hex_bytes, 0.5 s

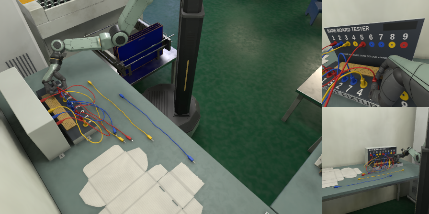R -559 941 862, 41 78 -48, -75 -1 -67, 1, tips 24 42 128, 24 69 130, 8 55 75, -14 53 66. Base. Camera 1761, 0 78 63, 100 0 0

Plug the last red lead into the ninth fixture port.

7DB802832800800800FFF7FE81F7F480B7EF7F98007F380C8007F480C800800800
